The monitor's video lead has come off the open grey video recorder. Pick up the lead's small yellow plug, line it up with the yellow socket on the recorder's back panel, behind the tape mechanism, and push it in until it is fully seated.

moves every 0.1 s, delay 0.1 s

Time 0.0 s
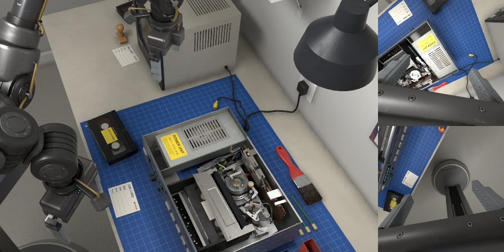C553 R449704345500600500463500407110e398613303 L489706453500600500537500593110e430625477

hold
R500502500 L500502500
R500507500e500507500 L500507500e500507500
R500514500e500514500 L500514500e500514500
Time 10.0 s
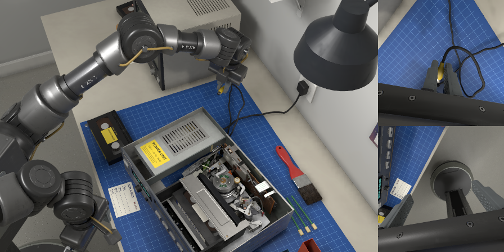C553 R449740345500600500463500407110e398650303 L531768486491599510583513446013e472685455

L517488445498518499500e505496480
L520495444495517497500e506503489
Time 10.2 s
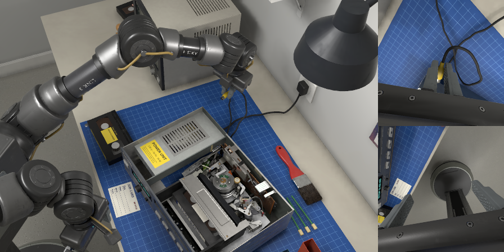C553 R449740345500600500463500407110e398650303 L534764476492599512576514436013e473682449

L526505445491514493500e504507500
L531512446487512489500e502509509
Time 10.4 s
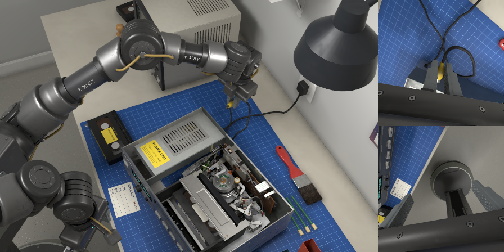C553 R449740345500600500463500407110e398649303 L539764465495600509568510427013e474683446

L532516446484510487500e501512516
L531514448483509487500
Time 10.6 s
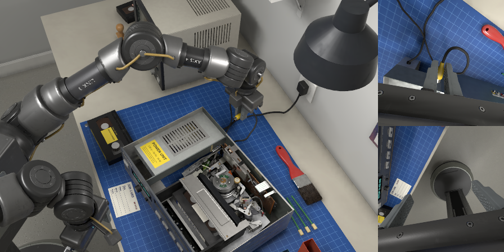C553 R449740345500600500463500407110e398649303 L545767455503600500563498422013e475684447

L526510456485506489500
L520507467488505491500
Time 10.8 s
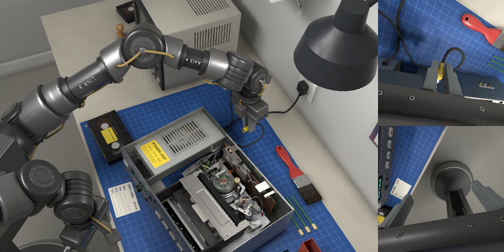C553 R449740345500600500463500407110e398650303 L550769445511599489557485419013e476687450

L511503482
L504501492497501497500
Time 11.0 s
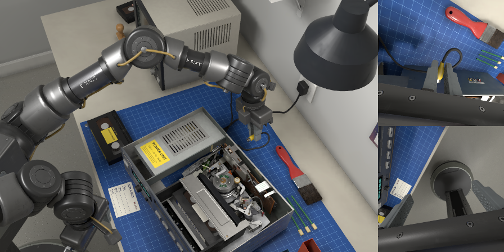C553 R449740345500600500463500407110e398650303 L554771439516597481554476419013e476690452

hold
hold
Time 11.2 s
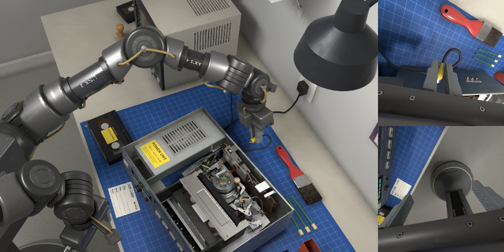C553 R449740345500600500463500407110e398650303 L554771438517597481553475419013e476690452

hold
hold
L503505493499499500500
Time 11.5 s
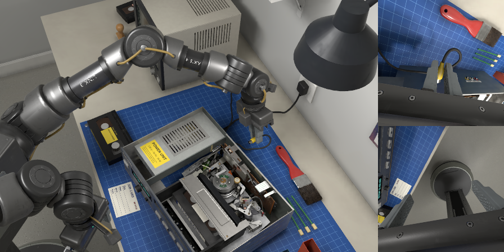C553 R449740345500600500463500407110e398650303 L554771438517597481553475419013e476690453

L507511485498498500500
L512518473496496499500
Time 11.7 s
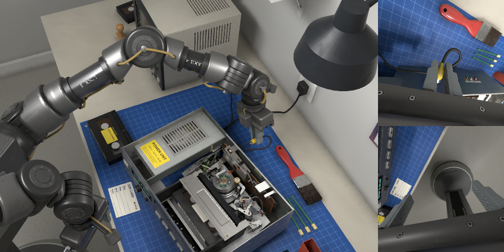C553 R449740345500600500463500407110e398650303 L555772437517597480554474420013e476690453

L516522466495495498500
L518525461494494498500
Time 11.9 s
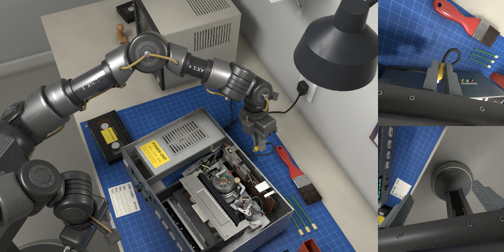C553 R449740345500600500463500407110e398650303 L558776431518596478556472422013e478693451

L518524461494495498500
L515520464495496498500
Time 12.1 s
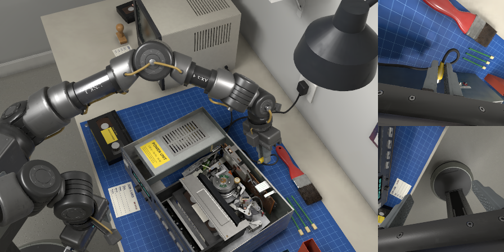C553 R449740345500600500463500407110e398650303 L561781424520595475559468426013e481697448

L511515470497497499500
L507508478498498499500
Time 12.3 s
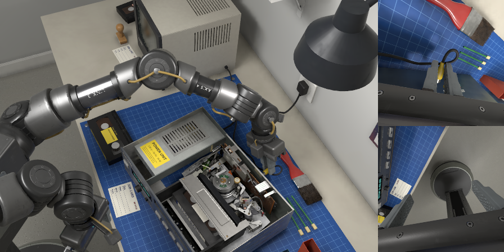C553 R449740345500600500463500407110e398650303 L564784417521594473560466428013e483702445

L503504484
L500501491
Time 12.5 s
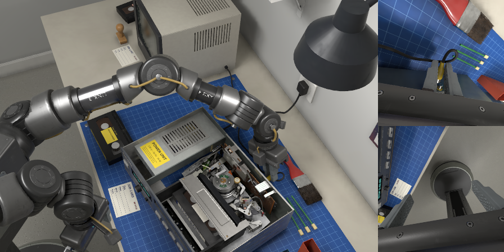C553 R449740345500600500463500407110e398650303 L565786413522593472561464429013e485704441

L497500494
L497499496
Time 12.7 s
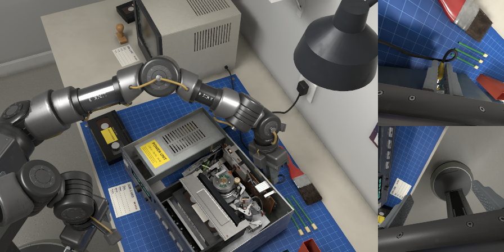C553 R449740345500600500463500407110e398650303 L565786412522593472561464429013e485704441

L497499497
L499499497
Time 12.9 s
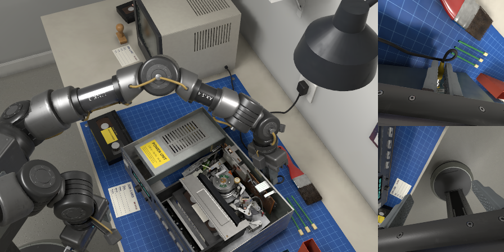C553 R449740345500600500463500407110e398650303 L565786411522593472561464429013e485704441

L500498496
L501498494500501500500
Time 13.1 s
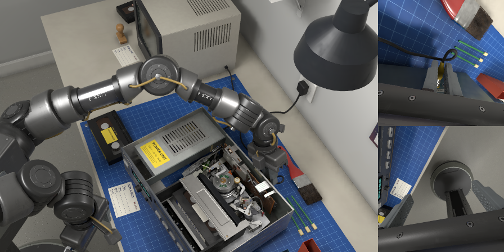C553 R449740345500600500463500407110e398650303 L565786411523593472561464429013e485704441

L501497494500503500500
L501497494500505499500
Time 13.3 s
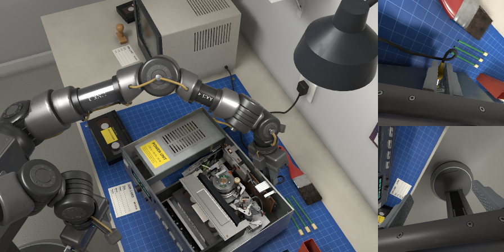C553 R449740345500600500463500407110e398650303 L565786411522594473560465429013e485704441

L500498494500506498500
L498499495501506498500
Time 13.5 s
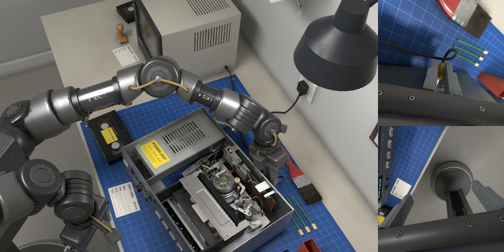C553 R449740345500600500463500407110e398650303 L565786410522594472558465426013e485704440

L497500496501506498500
hold
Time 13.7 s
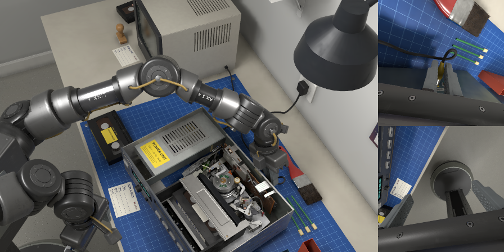C553 R449740345500600500463500407110e398650303 L565785410522594473554465424013e485703440

hold
hold
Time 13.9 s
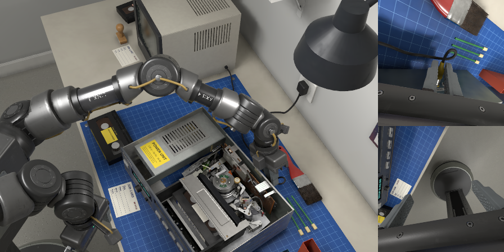C553 R449740345500600500463500407110e398650303 L565785410523593472552464423013e485703440

L499500498
L501501501
L500501503498495502500
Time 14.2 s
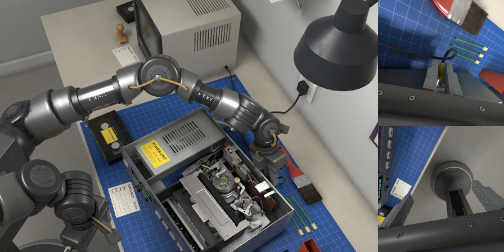C553 R449740345500600500463500407110e398650303 L565785410523593472552464423013e485703440

L499501505497490503500
R500500500 L498501504498491503500
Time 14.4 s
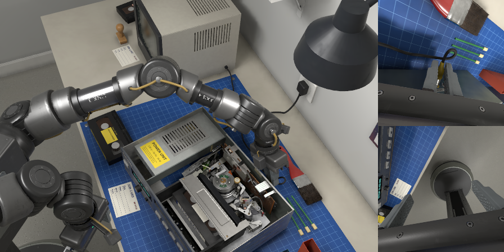C553 R449740345500600500463500407110e398650303 L566786410522593472554464424013e485704440

L498500501
L498500499
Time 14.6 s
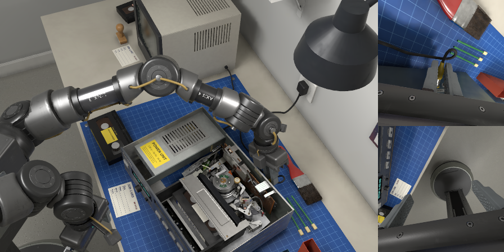C553 R449740345500600500463500407110e398650303 L565786411522593472560464428013e485704441

L498499497
L499499497
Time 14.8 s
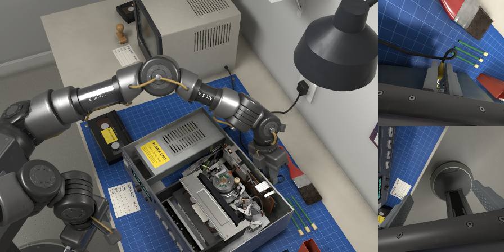C553 R449740345500600500463500407110e398650303 L565786411522593472560464429013e485704441

L500498496
L501497495
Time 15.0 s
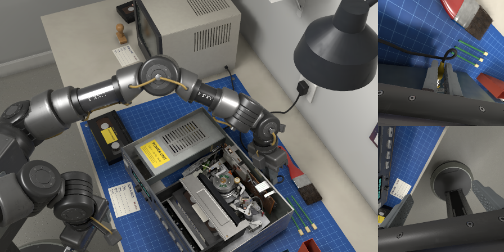C553 R449740345500600500463500407110e398650303 L565786411522594472560465429013e485704441

L501497494500502500500
L500498495501504499500
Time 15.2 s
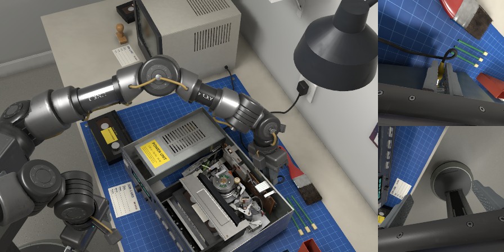C553 R449740345500600500463500407110e398650303 L565786410522594472561465429013e485703440

L500498495501506498500
L498498496500507497500
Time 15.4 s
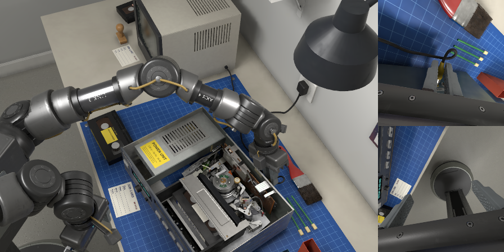C553 R449740345500600500463500407110e398650303 L565786410522594473559465427013e485703439

L497499497500507498500
hold
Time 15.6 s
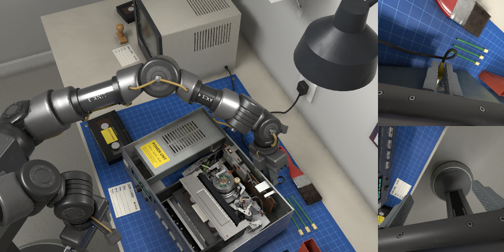C553 R449740345500600500463500407110e398650303 L565785410522594473555465424013e485703440

L497500498500502500500
hold
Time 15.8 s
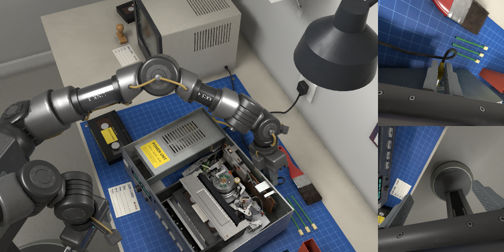C553 R449740345500600500463500407110e398650302 L565785410522593472552464422013e485703440

hold
L496500497
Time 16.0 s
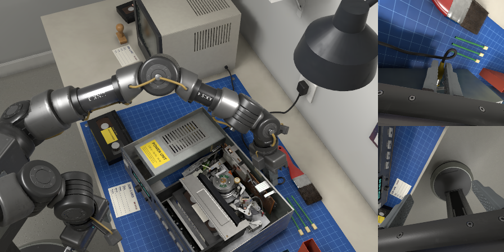C553 R449740345500600500463500407110e398650302 L565785410523593472552464422013e485703440

L494500496
L492500494
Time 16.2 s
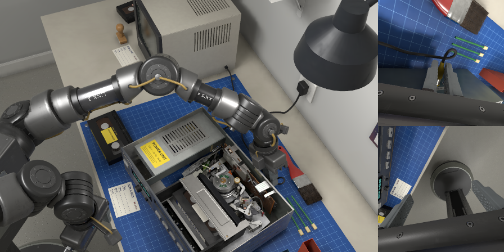C553 R449740345500600500463500407110e398650302 L565785410523593472552464422013e485702441

L490500493
L488501492
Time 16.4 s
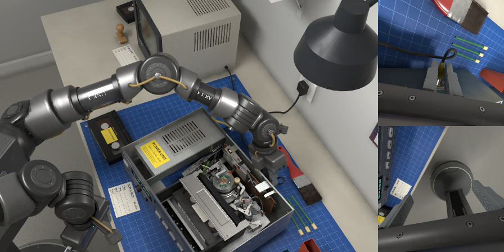C553 R450740345500600500463500407110e398650303 L565785410524593472552464423013e484702441

L488501492
L488501492
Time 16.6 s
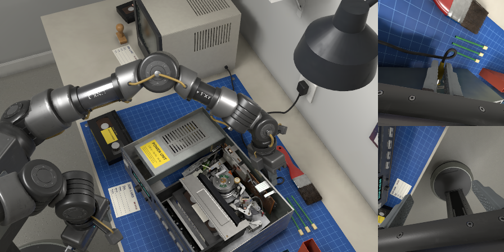C553 R450740345500600500463500407110e398650303 L564785409524593472552463423013e484701442

R498499499 L491501494
L493501495
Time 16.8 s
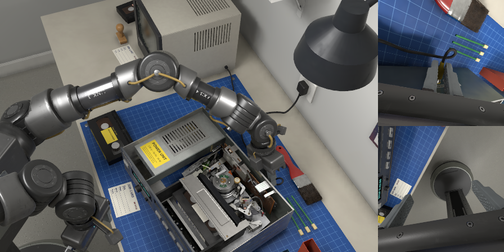C553 R450740345500600500463500407110e398650303 L564785409524593472552464423013e484701442

L496501497
L498501499
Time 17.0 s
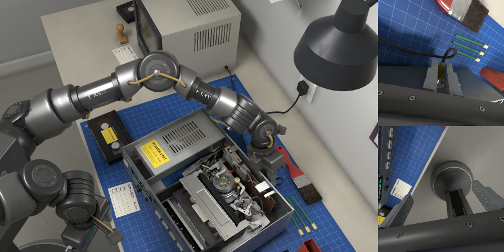C553 R450740345500600500463500407110e398650303 L564785409524593472552464423013e484701442

L500501500
L501500500
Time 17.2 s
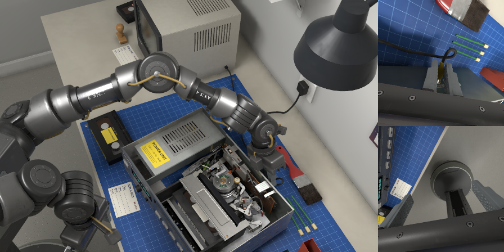C553 R449740345500600500463500407110e398650303 L564785409523593472552464423013e484702441

hold
R500500500
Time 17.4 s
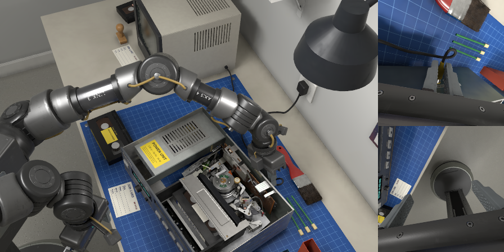C553 R449740345500600500463500407110e397650303 L564785409522593472552464422013e485702441

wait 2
L500500500500500500512
hold
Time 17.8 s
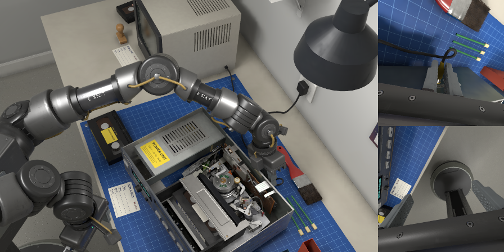C553 R449740345500600500463500407110e398650303 L564785409522593472552464422013e485702441

L499495502
L498489504
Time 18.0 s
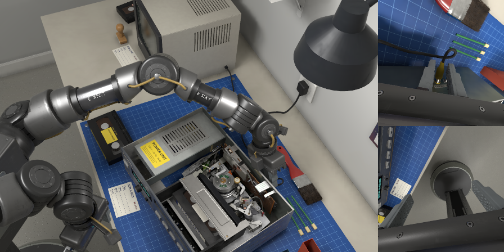C553 R449740345500600500463500407110e398650303 L564785409522593472552464422025e485702441

L496478508501500500500
L493471511501500501520
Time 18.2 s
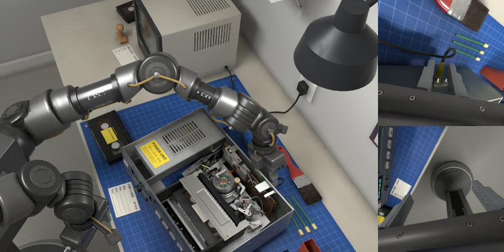C553 R449740345500600500463500407110e398650303 L564784410522593472552464422025e484701441

L491462515502500501500
L489460517503500502500
